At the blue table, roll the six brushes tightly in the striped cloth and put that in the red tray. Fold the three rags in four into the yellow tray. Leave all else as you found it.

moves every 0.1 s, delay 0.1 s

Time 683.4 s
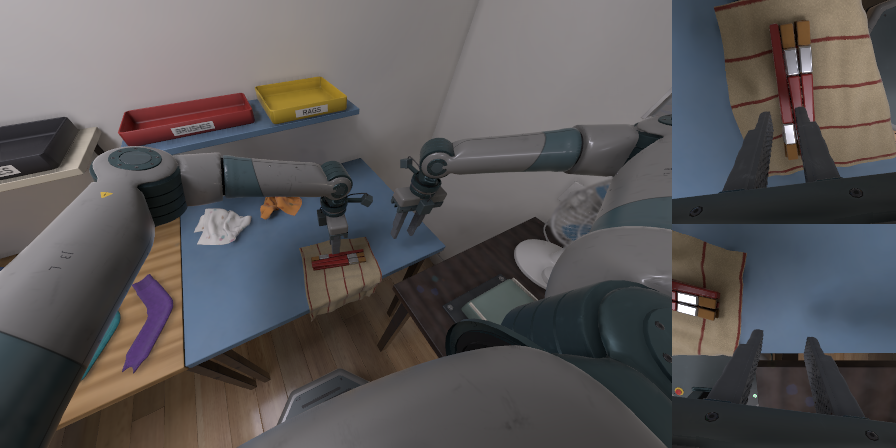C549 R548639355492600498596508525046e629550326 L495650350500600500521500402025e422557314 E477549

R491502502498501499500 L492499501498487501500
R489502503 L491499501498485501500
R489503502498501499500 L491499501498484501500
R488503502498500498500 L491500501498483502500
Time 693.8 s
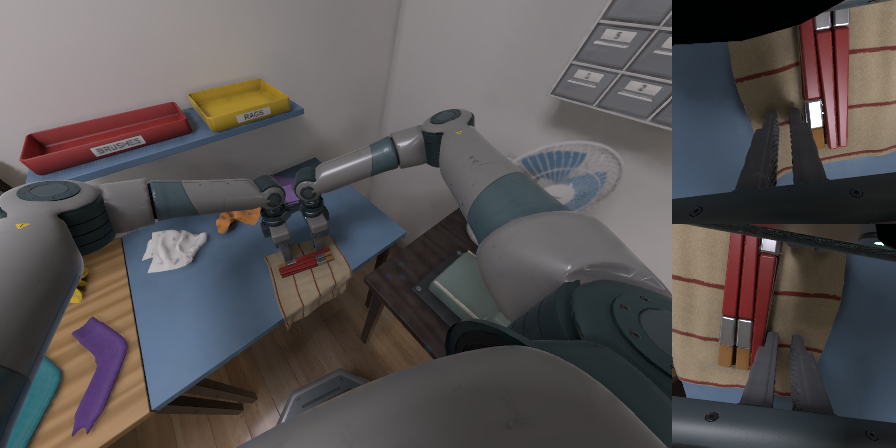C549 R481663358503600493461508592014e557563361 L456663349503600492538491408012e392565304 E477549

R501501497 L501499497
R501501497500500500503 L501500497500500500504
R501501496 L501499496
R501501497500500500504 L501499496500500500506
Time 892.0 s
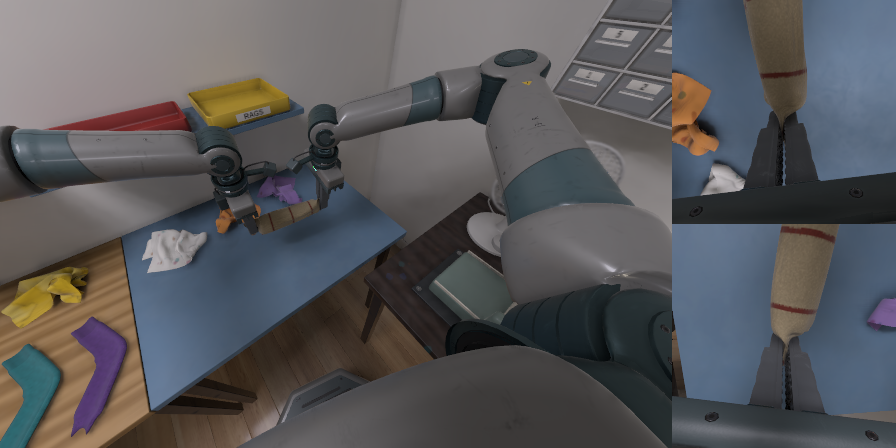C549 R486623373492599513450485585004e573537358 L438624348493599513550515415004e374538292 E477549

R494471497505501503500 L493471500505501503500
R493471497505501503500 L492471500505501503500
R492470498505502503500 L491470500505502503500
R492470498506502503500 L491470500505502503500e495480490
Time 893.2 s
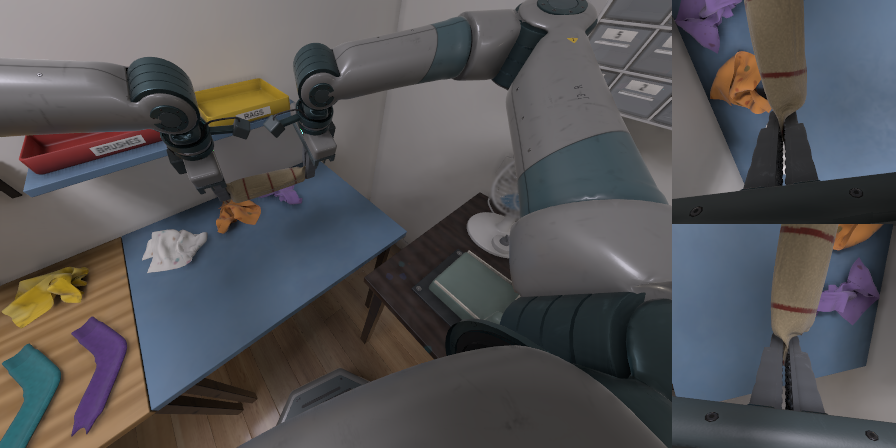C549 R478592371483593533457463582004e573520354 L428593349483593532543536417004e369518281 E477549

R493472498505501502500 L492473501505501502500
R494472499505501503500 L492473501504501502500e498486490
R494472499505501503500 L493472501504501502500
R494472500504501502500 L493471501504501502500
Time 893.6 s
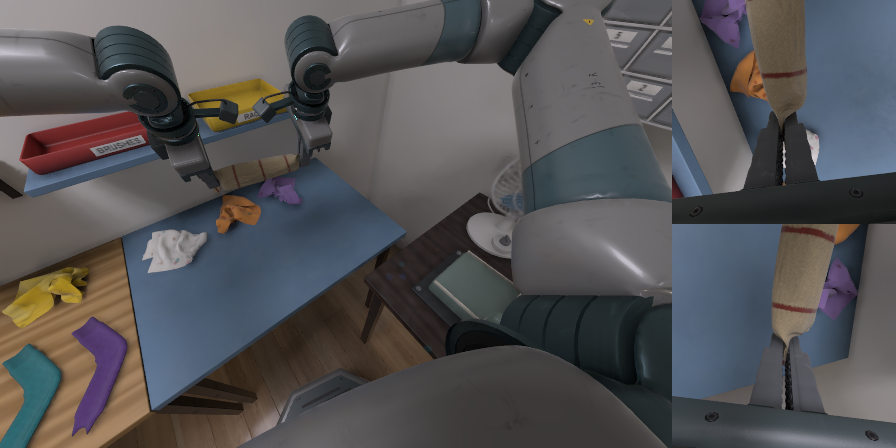C549 R476583371481590539459457580004e572515352 L425583350481591538541543419004e368513277 E477549

R493471500504501502500 L493471502505501502500
R492470501504500502500 L491471502505501502500
R492470501505500502500e495485494 L491471503505501503500
R492470501505501502500e495484494 L492471503504500503500
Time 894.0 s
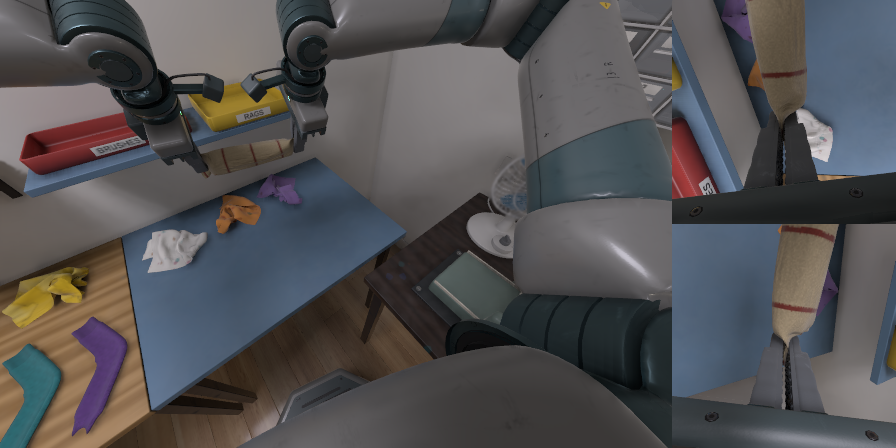C549 R473573372479587543461452578004e571510350 L423573351479588543539548421004e367508273 E477549

R493472501504501502500e494486495 L493471503504500502500
R493473501504501502500e495489496 L493472502504500502500
R494475502504500502500e495491496 L493475502504501502500
R494477502504500502500 L493477502504501502500
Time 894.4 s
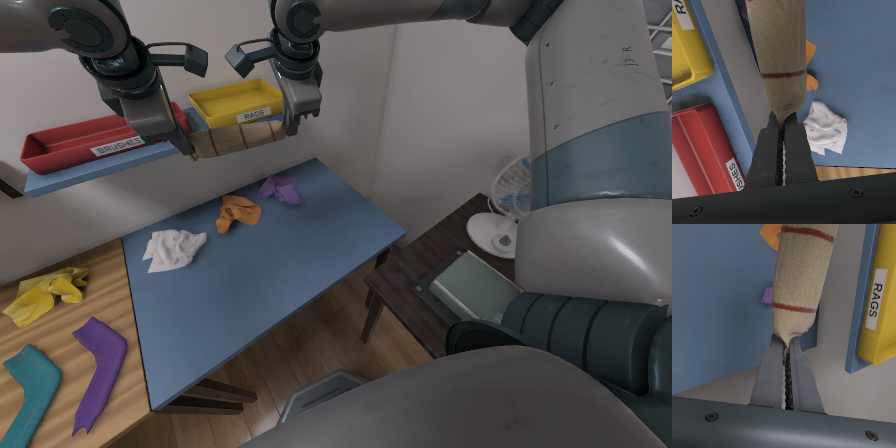C549 R470563373477585548463447576004e570505348 L420563353477585548537553423004e367504270 E477549

R495479501503500502500 L494479502
R496482500503501501500 L496483501502500501500
R497486500 L497486501502500501500
R498491500 L498491500
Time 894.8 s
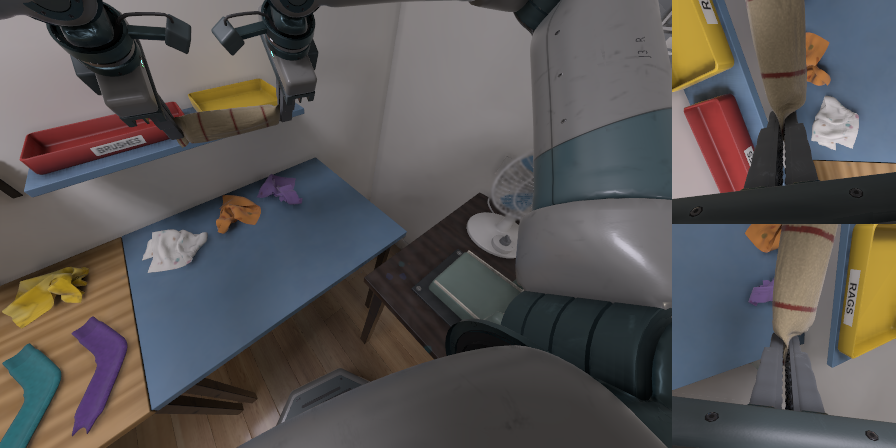C549 R468555374475582552465443574004e569502347 L417555354476583551535556425004e366501268 E477549

R499495499501500501500
R500498499
hold
hold
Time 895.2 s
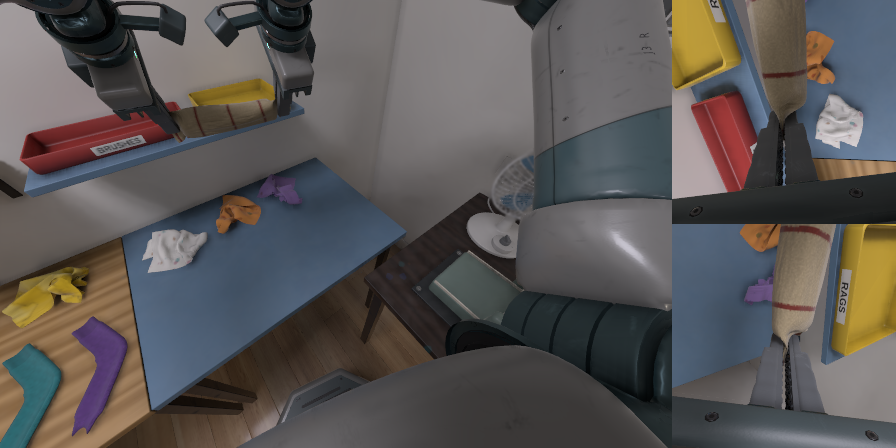C549 R468553374475581553465442573004e568501346 L417553354476582552535557426004e366501267 E477549

hold
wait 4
B500500501
B500500502
B500500503
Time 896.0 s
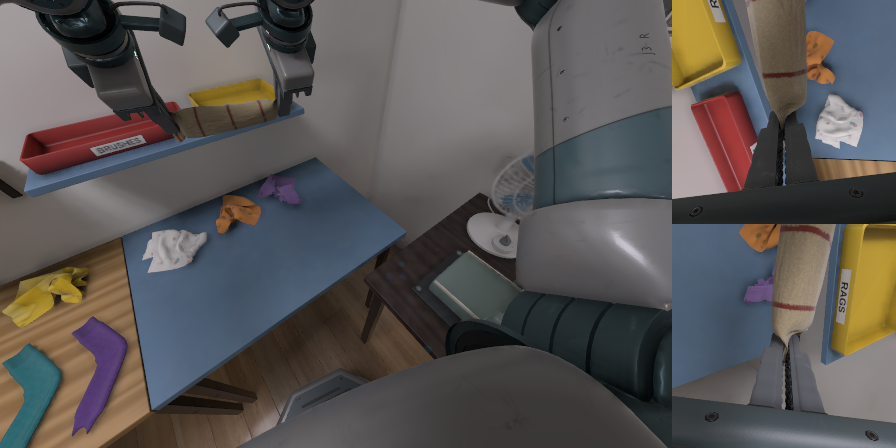C549 R468553374475581553465442573004e568501346 L417553354476582552535557426004e366501267 E477549

B500500503
B500500504
B500500504
B500500505
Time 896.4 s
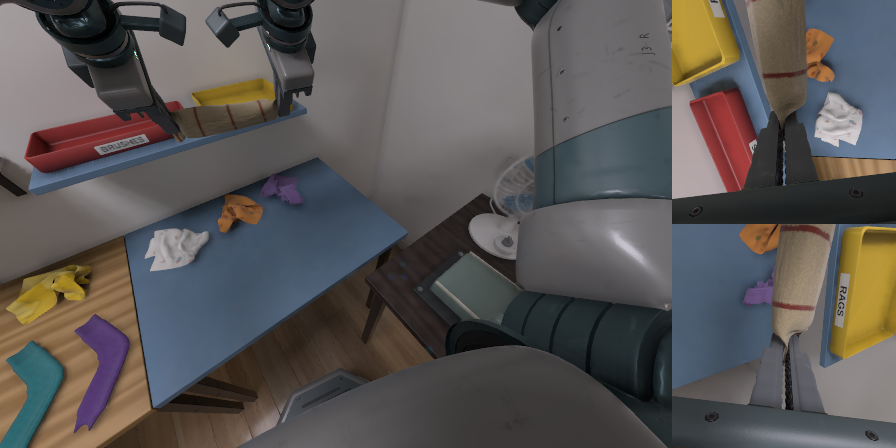C549 R468553374475581553465442573004e569501346 L417553354476582552535557426004e366501267 E477549

B500500506
B500500507
B500500507
B500500507
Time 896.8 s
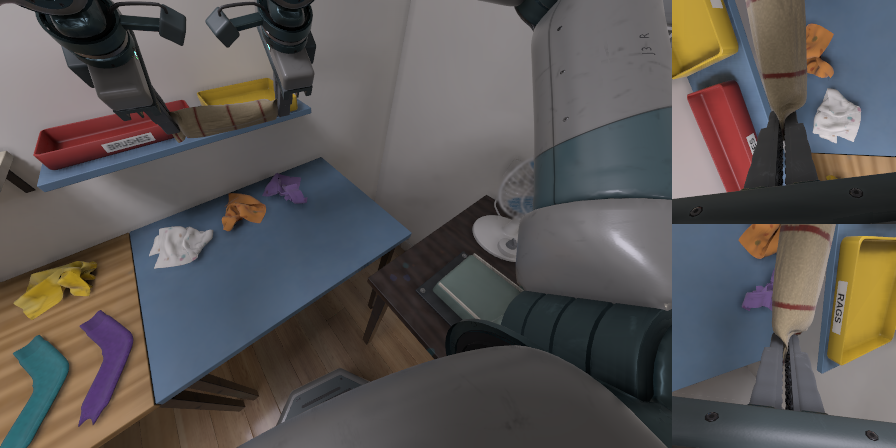C549 R468553374475581553465442573004e569501346 L417553354476582552535557426004e366501267 E477549

B500500507
B500500508
B500500509
B500500509
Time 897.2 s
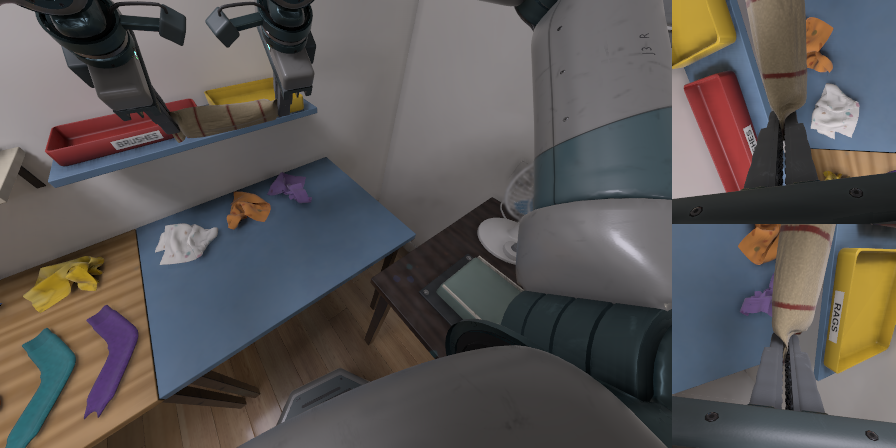C549 R468553374475581553465442573004e568501346 L417553354476582552535557426004e366501267 E477549

B500500508
B500500508
B500500509
B500500509
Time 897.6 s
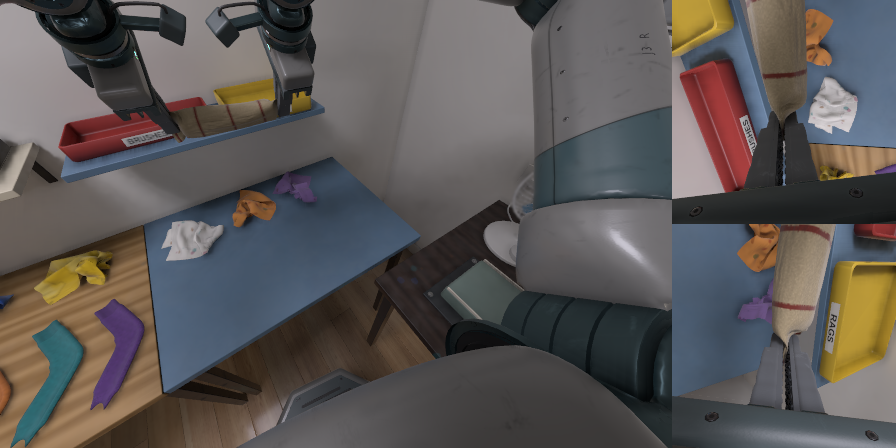C549 R468553374475581553465442573004e569501346 L417553354476582552535557426004e366501267 E477549

B500500509
B500500508
B500500508
B500500508
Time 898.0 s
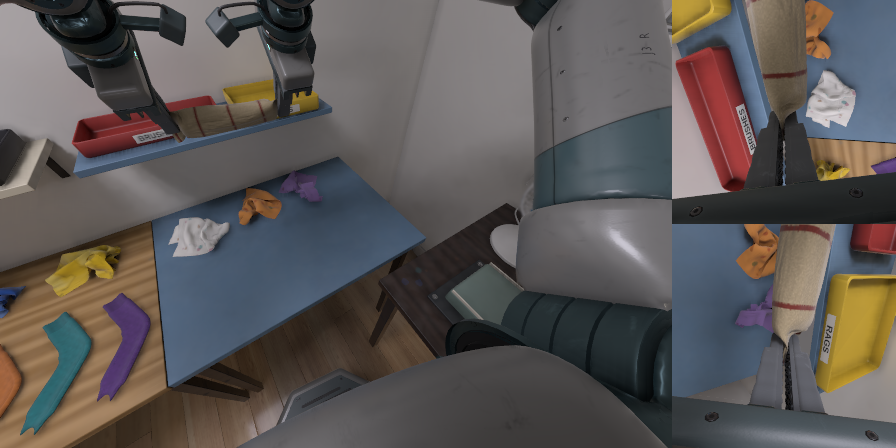C549 R468553374475581553465442573004e569501346 L417553354476582552535557426004e366501267 E477549

B500500508
B500500507
B500500506
B500500506
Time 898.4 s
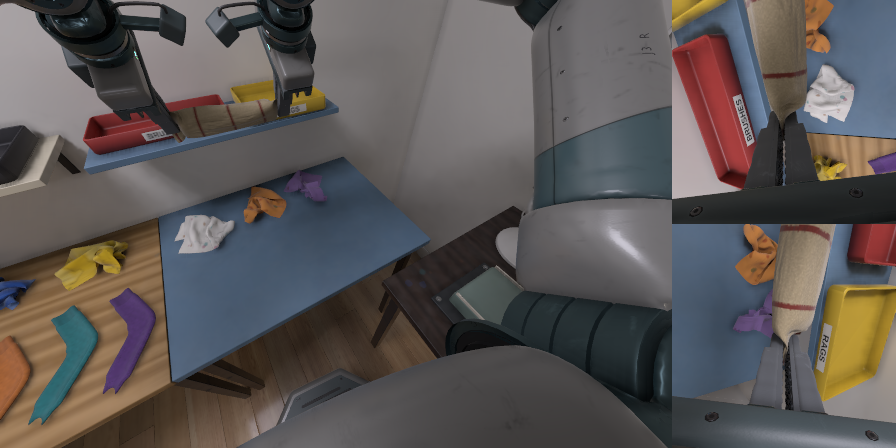C549 R468553374475581553465442573004e569501346 L417553354476582552535557426004e366501267 E477549

B500500506
B500500505
B500500504
B500500503
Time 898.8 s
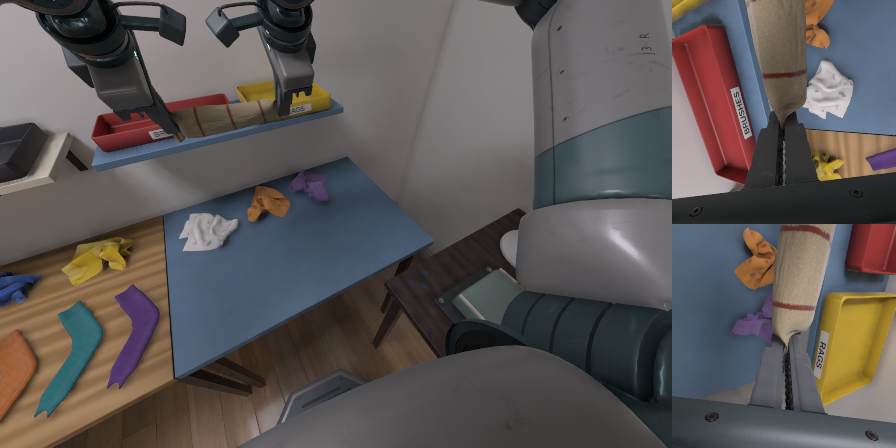C549 R468553374475581553465442573004e569501346 L417553354476582552535557426004e366501267 E477549

B500500502
B500500502
hold
hold
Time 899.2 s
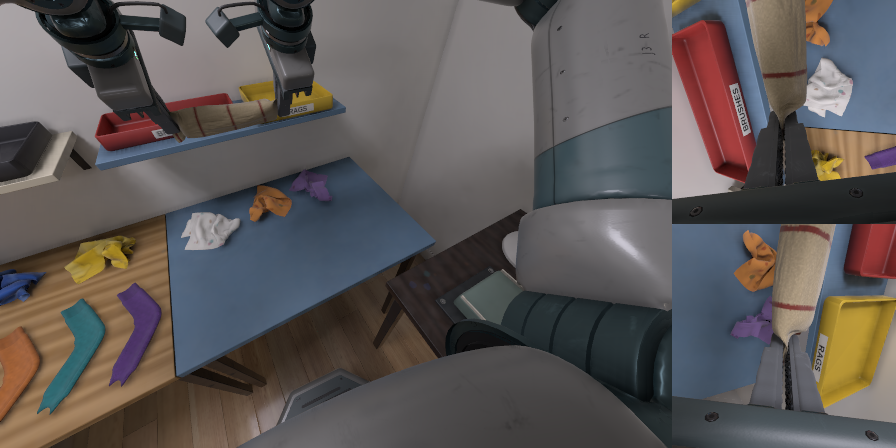C549 R468553374475581553465442573004e569501346 L417553354476582552535557426004e366501267 E477549

B500500501
B500500503
B500500504
B500500506
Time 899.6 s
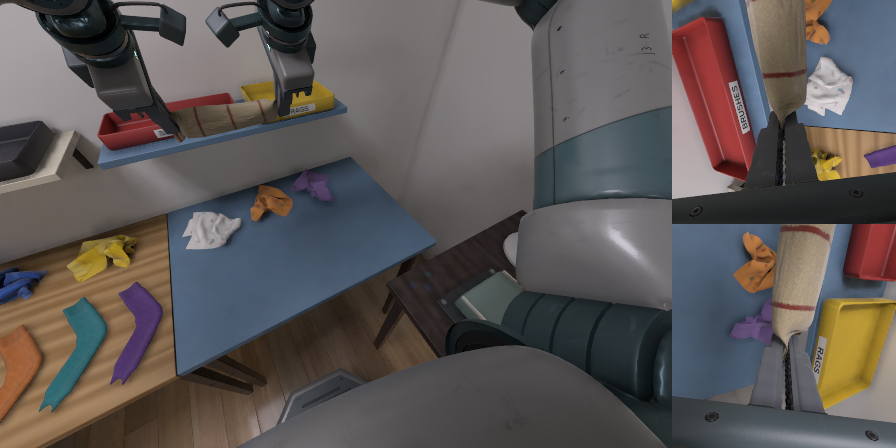C549 R468553374475581553465442573004e569501346 L417553354476582552535557426004e366501267 E477549

B500500507
B500500508
B500500508
B500500508
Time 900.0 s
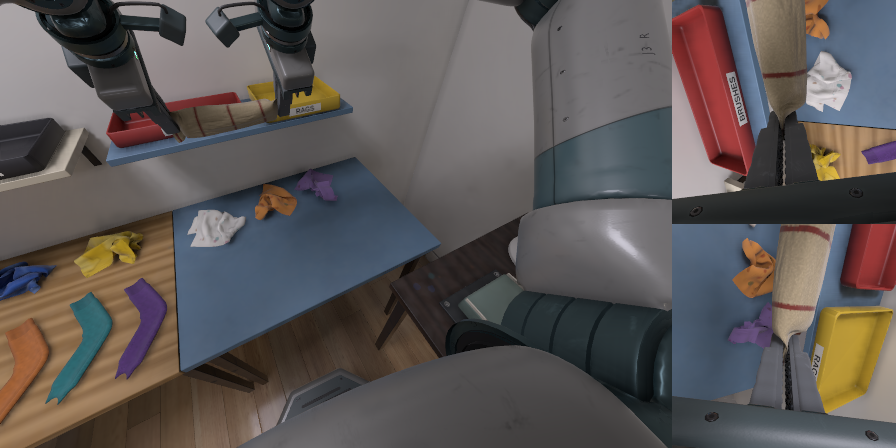C549 R468553374475581553465442573004e569501346 L417553354476582552535557426004e366501267 E477549

B500500507
B500500506
B500500504
B500500502
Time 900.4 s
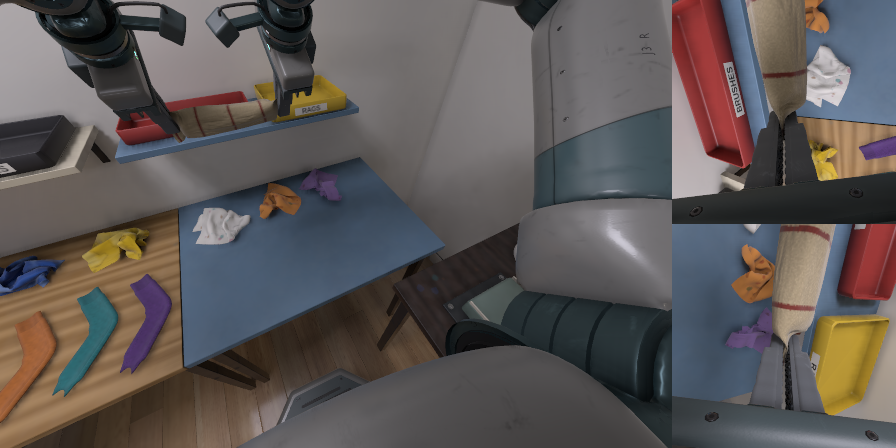C549 R468553374475581553465442573004e569501346 L417553354476582552535557426004e366501267 E477549

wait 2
E503499
E521490
E550478
E575466
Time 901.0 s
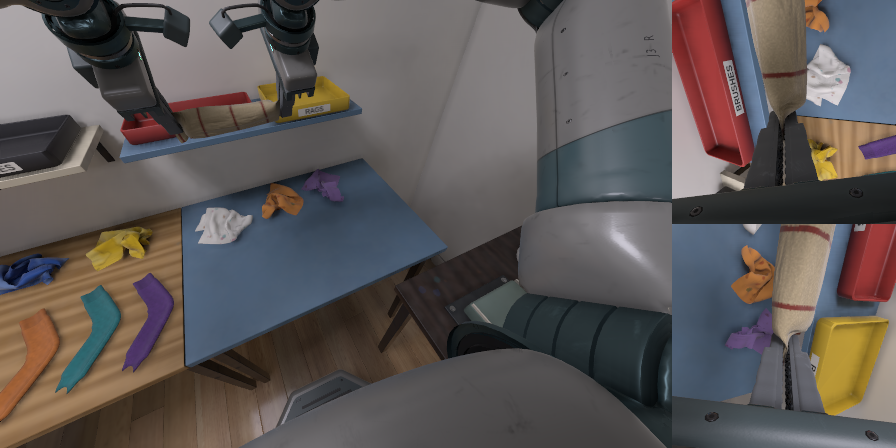C549 R471553374476581553467442574004e571501345 L420554356477582552533557425004e367501270 E479549

E582463
E565471
hold
hold
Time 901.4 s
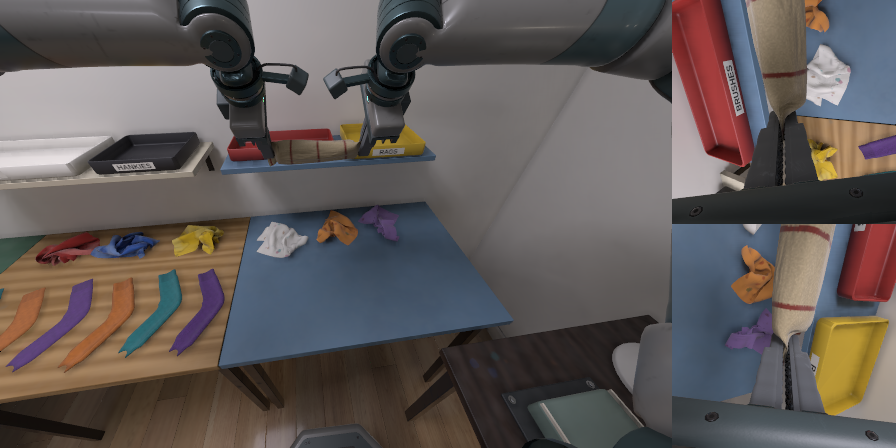C541 R517557373494581558491442581004e604504314 L463557372494582557508557418004e386504306 E497540

hold
hold
hold
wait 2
R496497503 L496497503
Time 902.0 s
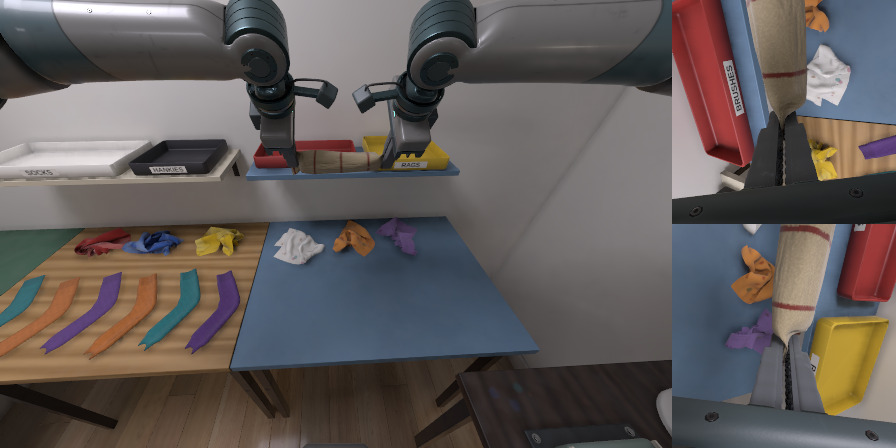C539 R526557372497581558496442581004e608505308 L471557373497582557504557418004e391505312 E500539

R491496507 L491496507
R486494512501499500500 L486494511501499500500
R482493514 L483494513
R481492516502499500500 L482493515502499500500
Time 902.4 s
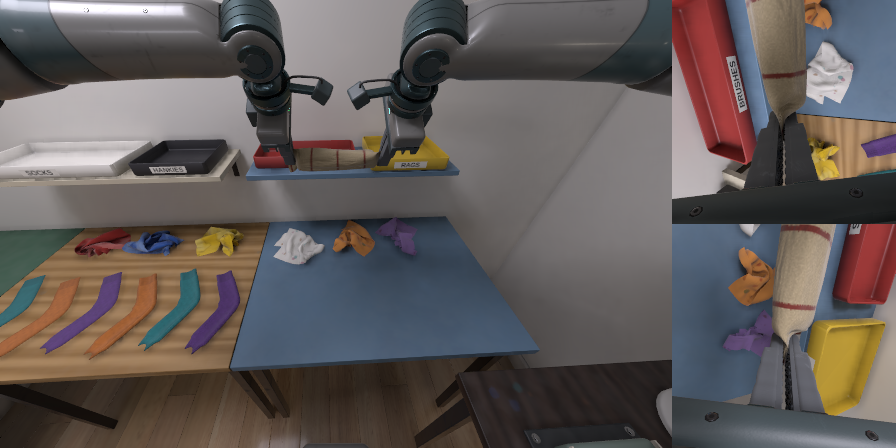C539 R523556374497581558496441581004e605504309 L469557376497582557504557418004e389506312 E500539

R480492517502499500500 L481492516
R480492518502499500500 L481492517502499500500
R481493519502499500500 L481492519502499500500
R482494520 L483494519502499500500
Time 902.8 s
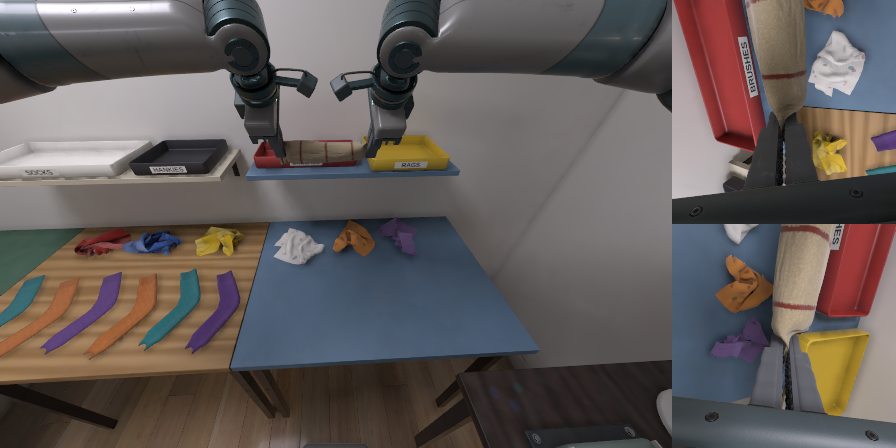C539 R516554381496580560495440580004e599504313 L462554382497581559505559419004e386507310 E500539

R483496521502499500500 L485496519
R485497521e481502509 L486497520501499500500
R486498522 L486498521
R487498523501499500500 L487499521502499500500e501504503
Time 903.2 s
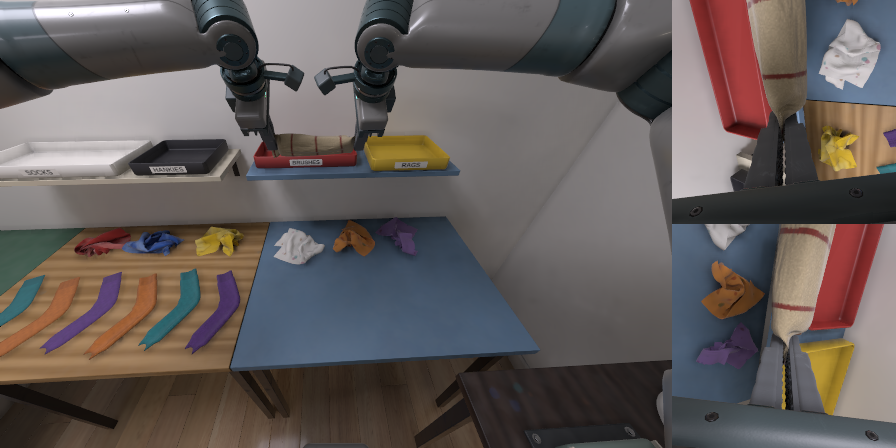C539 R510553389496579561494439579004e591504317 L456553389496580560506560420004e384509310 E500539

R488498524501499500500 L488499522
R488499525502499501500 L489499524
R489499525502499501500 L489499524501499500500
R489499525 L490499525
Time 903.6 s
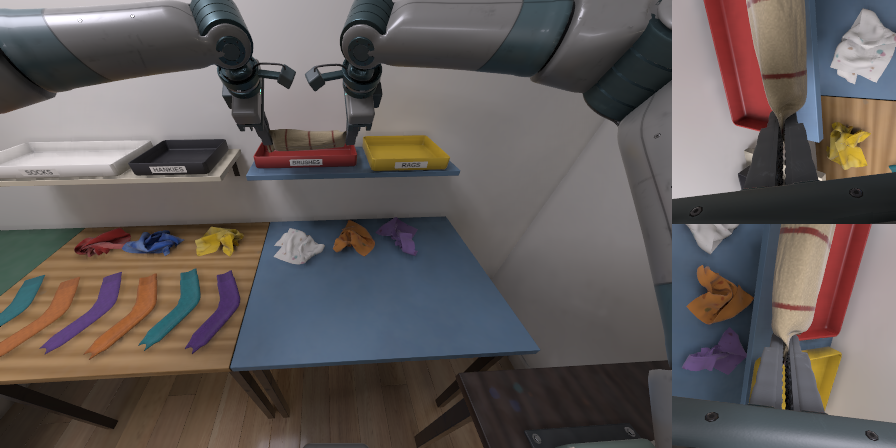C539 R506552398495579561493438579004e585506320 L451553398496579561506561421004e384511311 E500539

R491499525501499500500 L491499524
R492499523 L493499522
R494499522 L494499521
R495500520e483506507 L496500520
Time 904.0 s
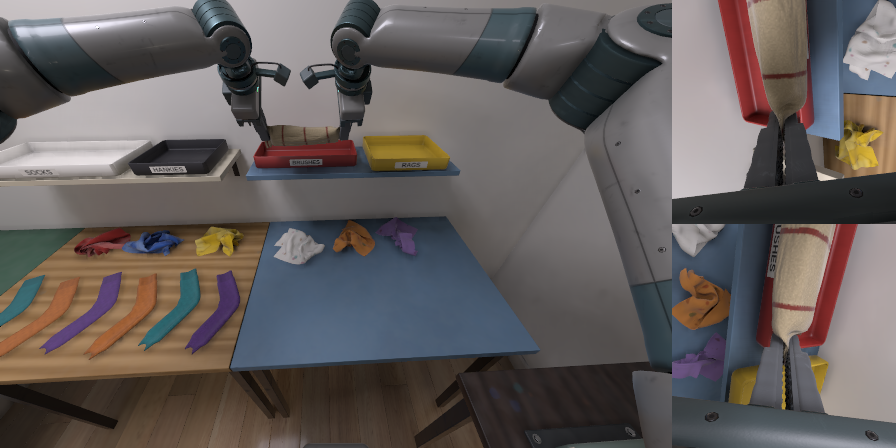C539 R502552408495578562492438578004e578509323 L448553407495579561507561421004e385513313 E500539

R497502520 L498502519501499501500
R498503519 L498504519
R498505518 L498505518
R498505517 L499506517
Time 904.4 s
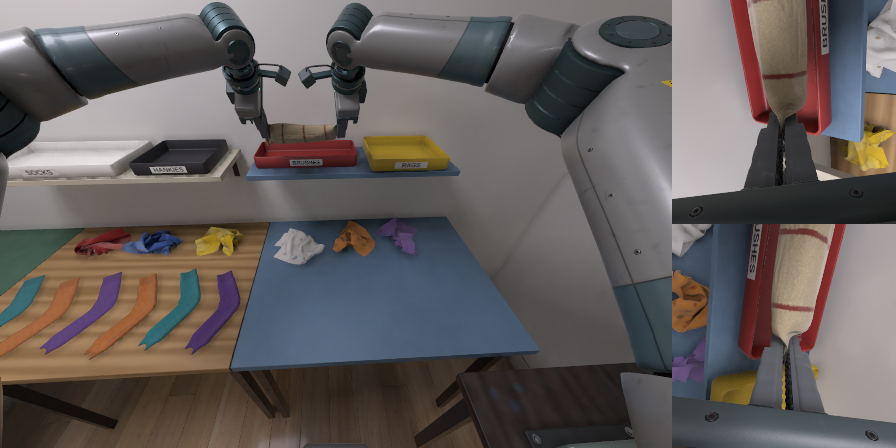C539 R500554416495578562492438578004e573511325 L446555415494579561507561421004e389515316 E500539

R498507515 L500506516e510506507
R499507512 L500507513
R500507509 L500507509
R500508505 L501508505
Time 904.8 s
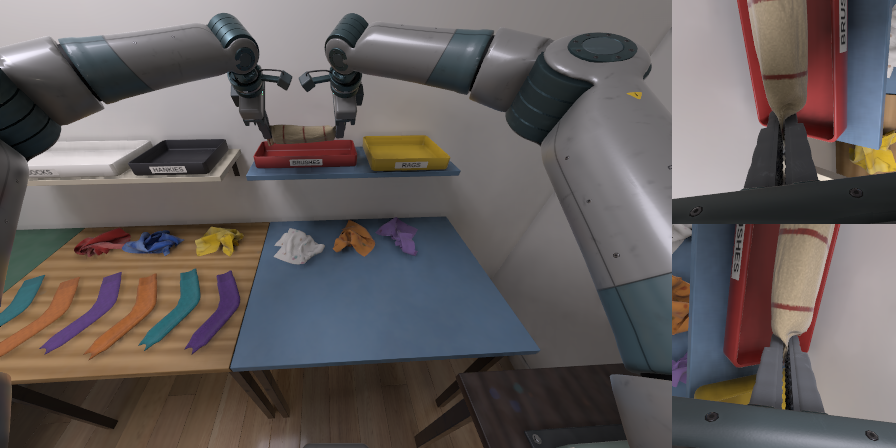C539 R500556422495578562492438578004e569514327 L445557421494579561507561421004e392517318 E500539

R500509503 L501509502
R500511501 L501510501
R500511500 L501511500
R501509500 L501510500
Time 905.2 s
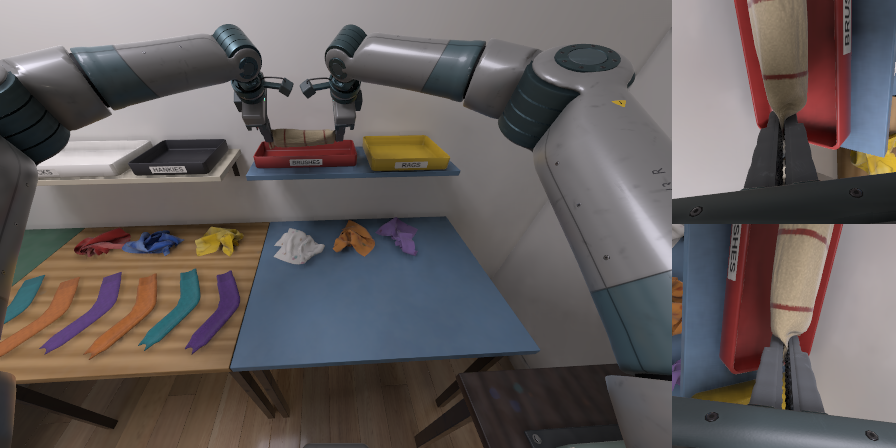C539 R499560424495578562492437578004e568516328 L445561423494579561507562421004e392519319 E500539

R501507500 L501507500
L501503499
hold
hold
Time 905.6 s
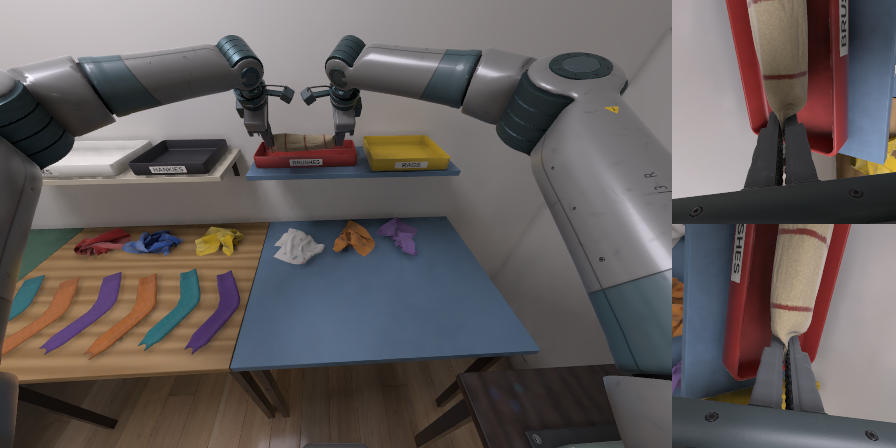C539 R499563424495578562492437578004e569518329 L445564423494579561507562422004e392521320 E500539

hold
L501499499
hold
R501499498 L502499499
hold
R501499498
L502498498
hold
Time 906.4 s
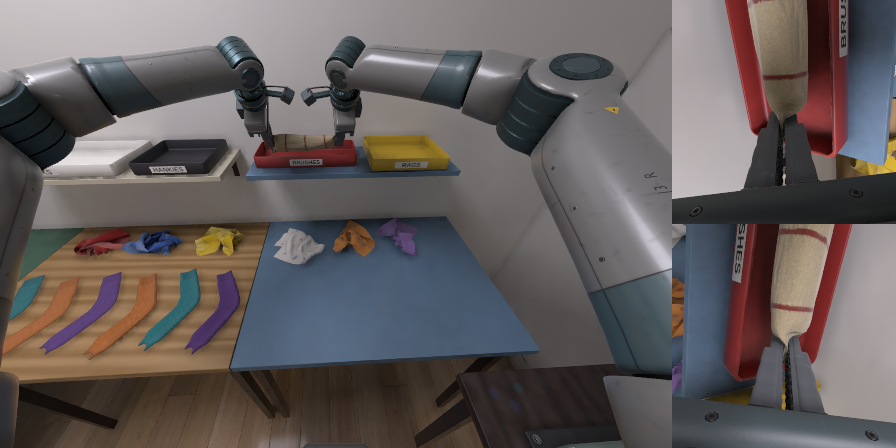C539 R499563424495578562492437578004e569518329 L446564423494579561507562422004e392521320 E500539

hold
R501502499 L501501499
R501504500 L501503499
R501507501e497505502 L501506499
R501508502e496505502 L501506499
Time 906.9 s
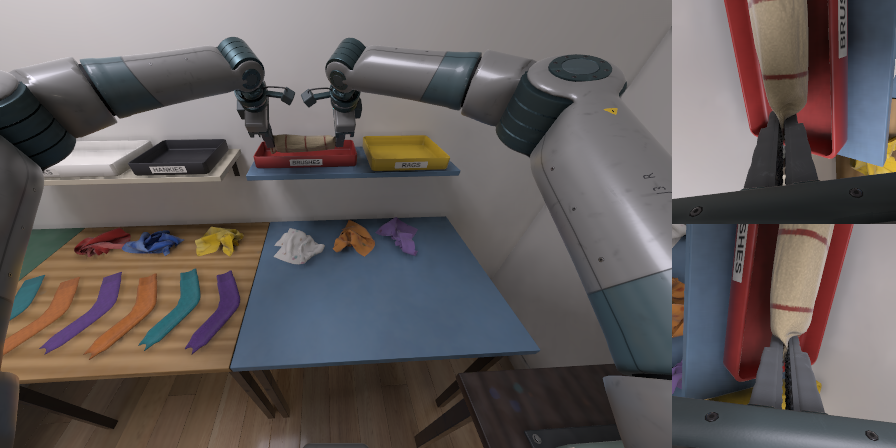C539 R500564425495578562492437578004e569519329 L446565424494579561507562422004e392521320 E500539

R501508502 L501507499
R501507502 L501506499
R500507503 L501506500
R500506505 L501505502
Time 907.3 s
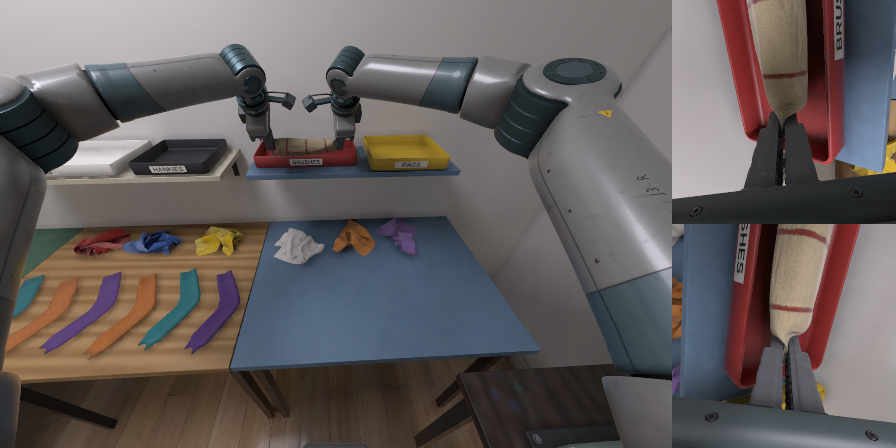C539 R500567426495578562492437578004e569520329 L446568424494579561507562422004e391522320 E500539

R500505506 L500505505
R500504507 L500504508
R500504508 L501504509
R501504508 L501503509e509503505
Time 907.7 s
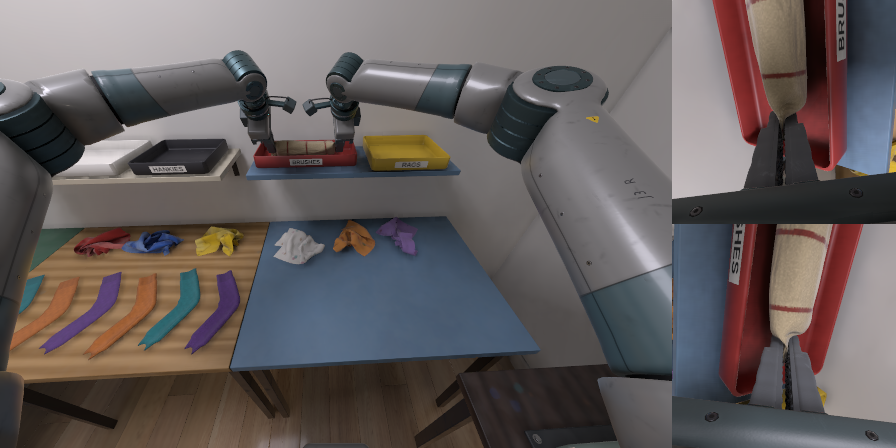C539 R499570428495578562492437578004e567522330 L445570426494579561507561421004e392524321 E500539

R501503509 L501503509
R500502509 L500502509
R500502509 L500503509
R499502509499500500500 L500503510499500499500
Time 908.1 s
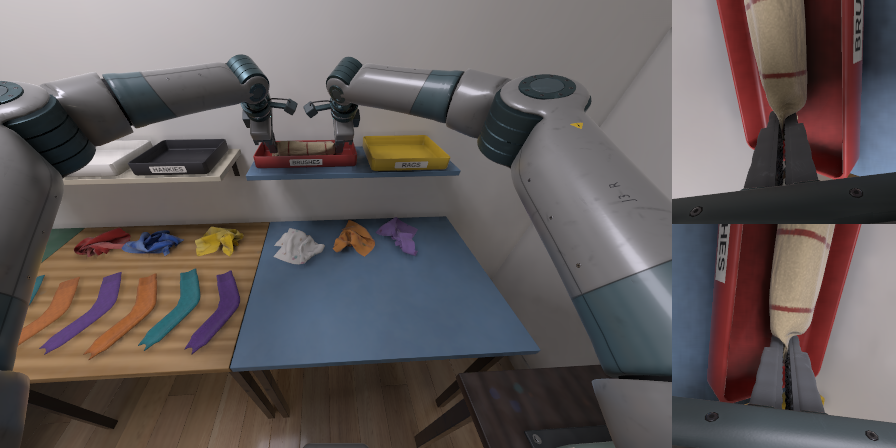C539 R499572432495578562492438578004e564524331 L445572430494579561507561421004e395525323 E500539

R500502509 L501502510
R500502508499500500500 L501501508
R501502506 L501502506499500500500
R501501504 L501502504
